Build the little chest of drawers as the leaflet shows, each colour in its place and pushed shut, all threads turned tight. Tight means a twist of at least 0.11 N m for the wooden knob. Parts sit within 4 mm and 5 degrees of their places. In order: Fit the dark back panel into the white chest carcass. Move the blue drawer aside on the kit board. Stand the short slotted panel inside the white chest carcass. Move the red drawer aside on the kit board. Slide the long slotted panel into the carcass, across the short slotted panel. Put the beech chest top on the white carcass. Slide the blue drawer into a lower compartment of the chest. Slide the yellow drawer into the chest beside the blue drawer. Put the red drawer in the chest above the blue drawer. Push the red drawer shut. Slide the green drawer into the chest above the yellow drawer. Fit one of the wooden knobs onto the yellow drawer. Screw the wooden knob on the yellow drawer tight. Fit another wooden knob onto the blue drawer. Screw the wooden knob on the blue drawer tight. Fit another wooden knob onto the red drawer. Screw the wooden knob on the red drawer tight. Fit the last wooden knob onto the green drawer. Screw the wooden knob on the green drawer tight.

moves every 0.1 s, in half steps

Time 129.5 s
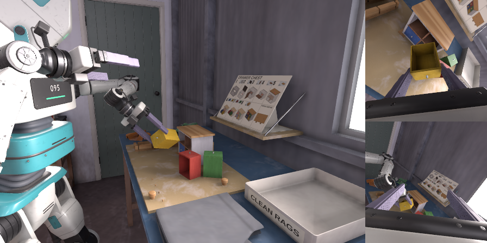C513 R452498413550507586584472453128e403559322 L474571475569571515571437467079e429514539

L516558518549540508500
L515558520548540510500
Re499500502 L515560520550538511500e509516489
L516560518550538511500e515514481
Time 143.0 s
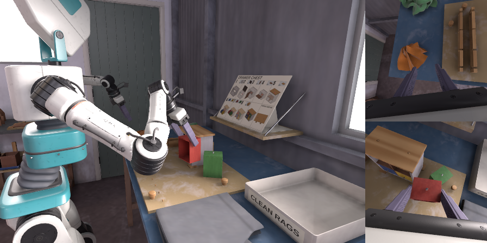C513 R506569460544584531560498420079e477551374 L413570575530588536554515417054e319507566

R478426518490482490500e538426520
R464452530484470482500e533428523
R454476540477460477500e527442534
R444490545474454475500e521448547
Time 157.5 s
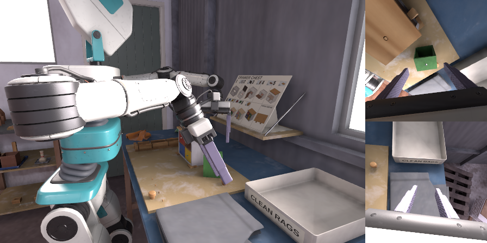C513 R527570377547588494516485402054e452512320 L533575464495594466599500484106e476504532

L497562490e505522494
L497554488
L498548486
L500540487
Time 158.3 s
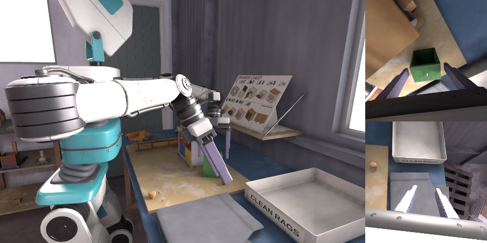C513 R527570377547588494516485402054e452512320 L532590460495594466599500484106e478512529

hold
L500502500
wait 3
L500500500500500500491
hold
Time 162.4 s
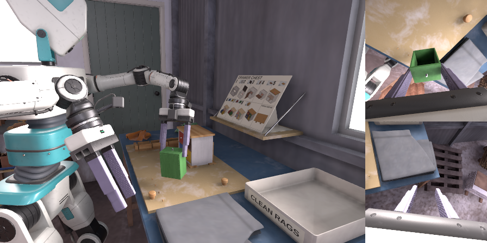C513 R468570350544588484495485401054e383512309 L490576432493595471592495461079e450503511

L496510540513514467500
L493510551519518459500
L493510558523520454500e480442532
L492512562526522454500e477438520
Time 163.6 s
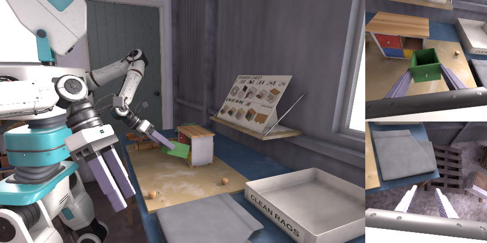C513 R468570350544588484495485401054e383512309 L484581472576562520541478412079e445484510

L488502557546508467500e526570460
L494504553541504471500
L503502545534502476500
L510502533524502483500
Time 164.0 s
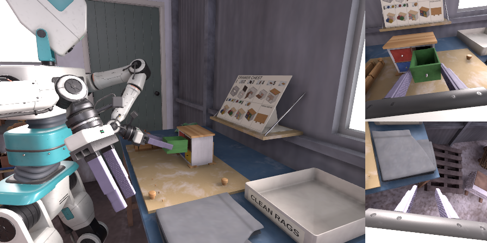C513 R468570350544588484495485401054e383512309 L483582482586540531536496407079e449496501

L513504523515500491500
L512504514
L511504506
hold
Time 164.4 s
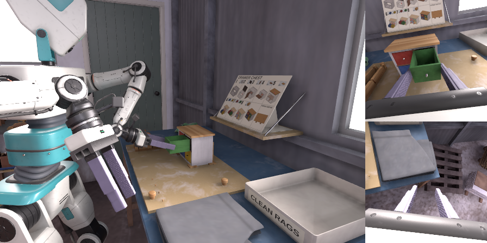C513 R468570350544588484495485401054e383512309 L486583485588535533535500407079e449498499

L502500501
hold
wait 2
L503500500500502497500
L507500501
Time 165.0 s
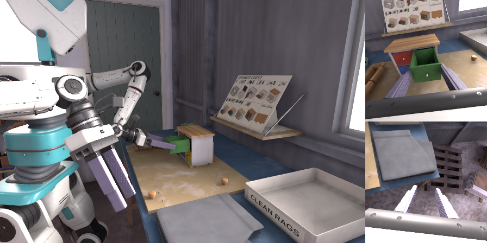C513 R468570350544588484495485401054e383512309 L486583485588534533535500406079e449498500

L509500502
L510500503
L510500503
L510498503
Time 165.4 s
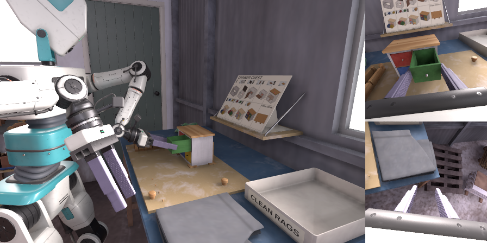C513 R468570350544588484495485401054e383512309 L488583486588534533535500406079e449498500

L509498505
L508500503
L504500501
hold
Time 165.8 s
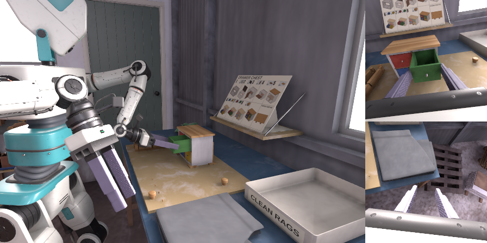C513 R468570350544588484495485401054e383512309 L490583486588534533535500406079e449497501

hold
L496500499
L491500498
L487500495
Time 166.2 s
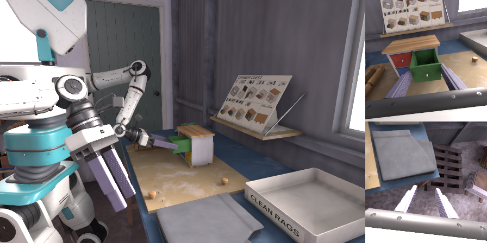C513 R468570350544588484495485401054e383512309 L489583486588534533535500406079e449498501

L482500494
L484500495
L491500495
L495498496
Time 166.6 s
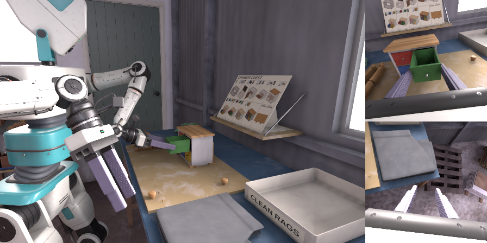C513 R468570350544588484495485401054e383512309 L486583485588534533535500406079e450499499

hold
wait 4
L502500501
hold
hold
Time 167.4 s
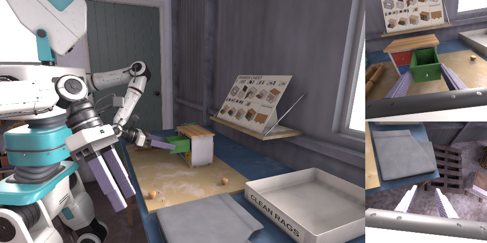C513 R468570350544588484495485401054e383512309 L486583485588534533535500406079e450499499

hold
L502498501
L505498504
L508500503
L510500503
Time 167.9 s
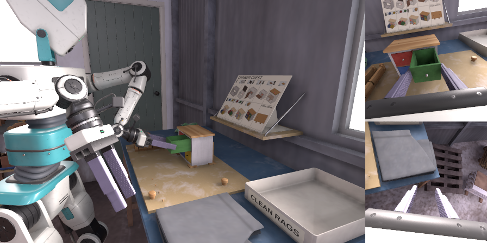C513 R468570350544588484495485401054e383512309 L487583485588534533535500406079e450498500

L510498503
L508498503
L508500503
L509500505
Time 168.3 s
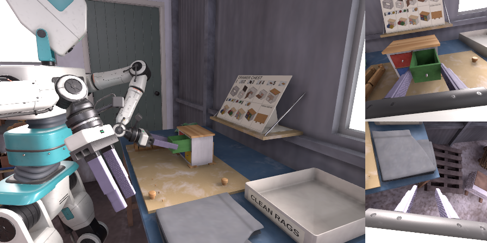C513 R468570350544588484495485401054e383512309 L489583486588534532535500406079e449498501

L508500503
hold
hold
hold
L506500502
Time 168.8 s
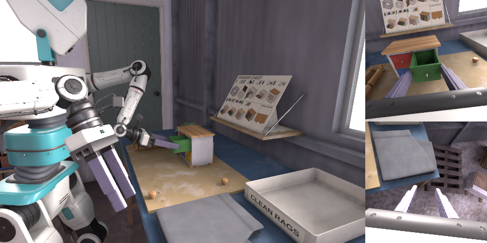C513 R468570350544588484495485401054e383512309 L490583486588534533535500406079e449497502

L515500507
L530498511e500498523
L540498514e502500537
L546500516e502502537
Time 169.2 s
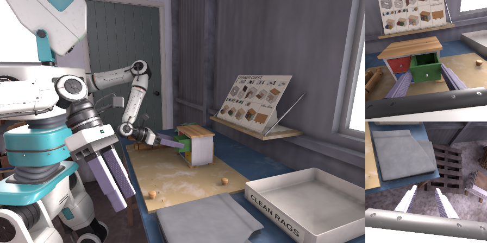C513 R468570350544588484495485401054e383512309 L497583489588534533535500406079e449497506

L543500516e501504531
L531500512e501506528
L518500506500500500514e500508523
L509498502e500504513
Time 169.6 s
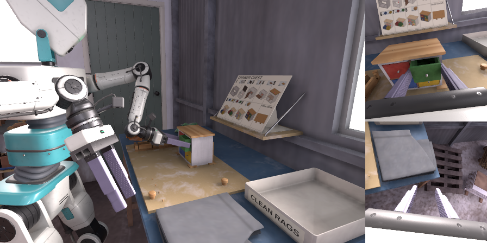C513 R468570350544588484495485401054e383512309 L503583492588534533535500406079e450499512

hold
hold
hold
hold
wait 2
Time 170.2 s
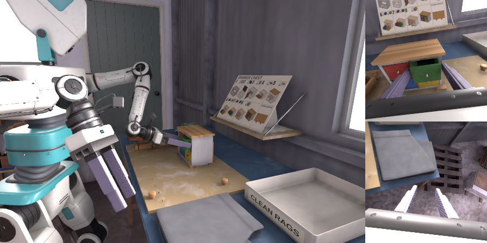C513 R468570350544588484495485401054e383512309 L504583492588534533535500406093e450499513

L485502496e502512507
L472502491e504524518
L466500488e504530518
L469498488e503528512
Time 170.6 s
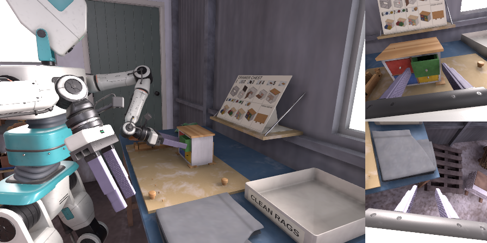C513 R468570350544588484495485401054e383512309 L498583489588534533535500406093e450503516

L481500492e502516507
Le501508506
hold
L500500500500500500461
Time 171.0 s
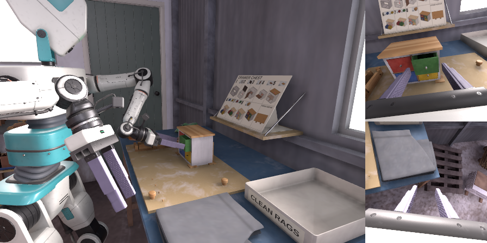C513 R468570350544588484495485401054e383512309 L496583489588534533535500406093e450505517

hold
hold
hold
hold
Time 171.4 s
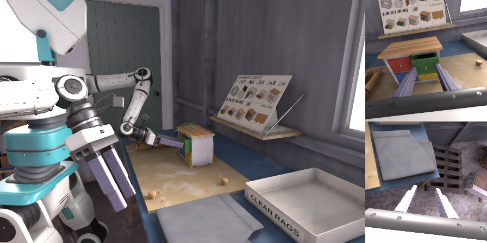C513 R468570350544588484495485401054e383512309 L496583489588534533535500406054e450505517

hold
L503500500
L512500504
L522500507e498504519
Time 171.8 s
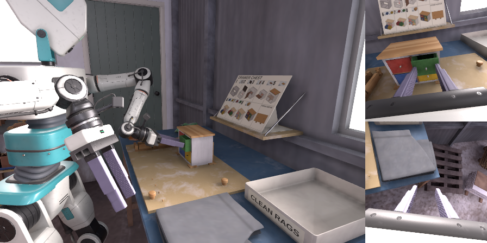C513 R468570350544588484495485401054e383512309 L498583489588534533535500406054e450505517

L531500512e496514538
L533500513e495518539
L525500510e495514532
L516500505e497510520
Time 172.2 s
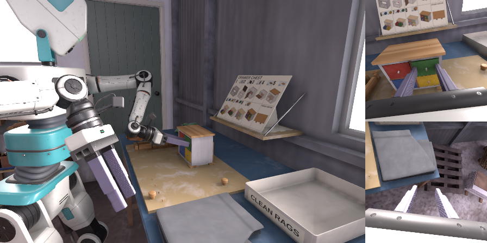C513 R468570350544588484495485401054e383512309 L504583492588534533535500406054e449509524

hold
hold
hold
hold
L491500498
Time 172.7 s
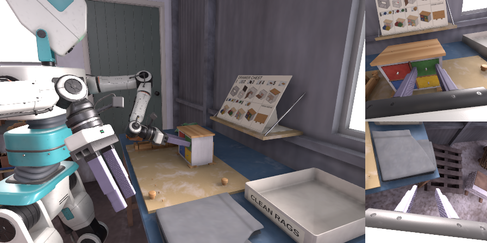C513 R468570350544588484495485401054e383512309 L504583492588534533535500406054e449509525

L484498495
L474496485493500502500
L465496473483498505497
L464502459469496507500
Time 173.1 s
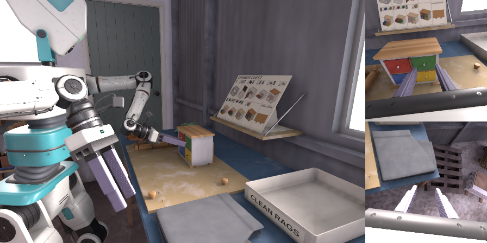C513 R468570350544588484495485401054e383512309 L498582487587539530536492407054e449509525

L465510447457494509500
L471512439449490513500
L475516435444488517500
L475516432442486518500
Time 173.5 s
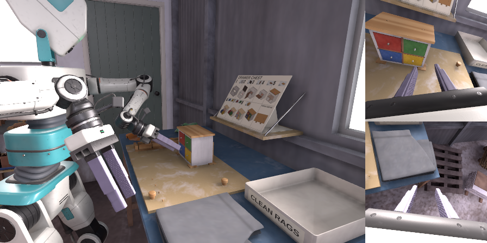C513 R468570350544588484495485401054e383512309 L492585475581555520544465417051e448514528

L473516433441484520500e495524516
L473516433444480522500e497524510
L475514432446478524500e498524506
L475514432448478528500
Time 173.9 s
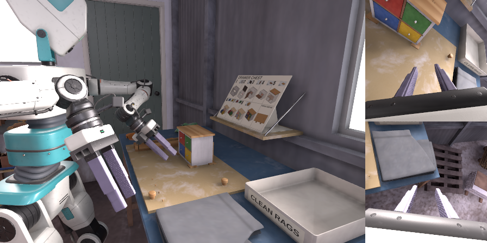C513 R468570350544588484495485401054e383512309 L486588458567574501565442451051e448519530

L473514433449476529500
L471514434453472531500
L472514432456472534500
L472512432457470535500
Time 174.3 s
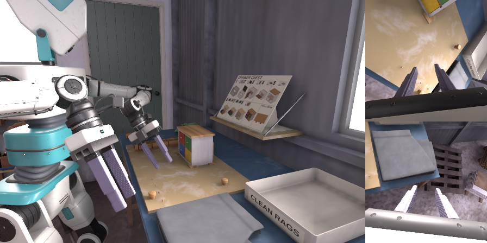C513 R468570350544588484495485401054e383512309 L481591445551585487583448483051e447527529

L469512433459470536500
L469510433462470539500
L471510434465468541500
L474514436471470541500e499530476
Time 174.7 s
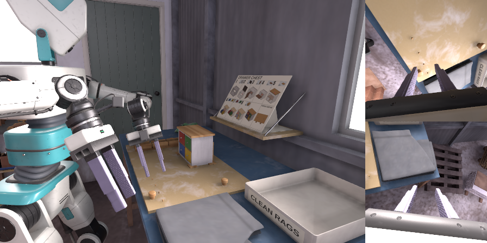C513 R468570350544588484495485401054e383512309 L473594428527591469596479521051e447535525

L477520441477474536500
L485524450482480526500
L493528464489488517500
L499524479494494508500
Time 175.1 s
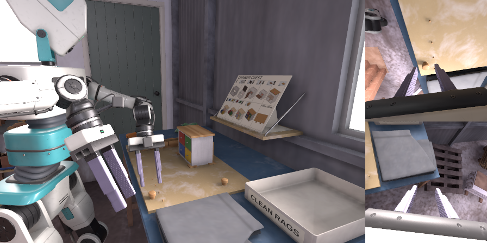C513 R468570350544588484495485401054e383512309 L471599419515591461594500535051e446541519

L501518488
L502510497
hold
L500500500
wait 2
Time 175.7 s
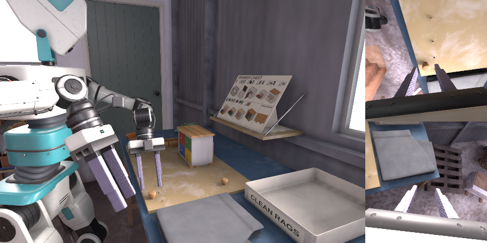C513 R468570350544588484495485401054e383512309 L471601418515591460594500535051e446543518

L501506498
L502512494
L503518490
L503522487
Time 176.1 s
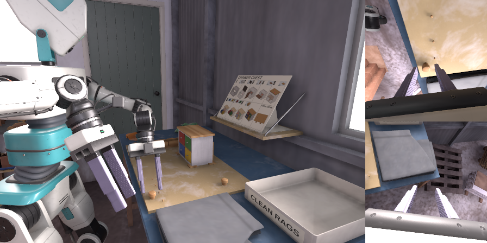C513 R468570350544588484495485401054e383512309 L471604416515591460594500535051e445544517

L502520491
L501512496501500498469
L502506497
L501502498500500500500
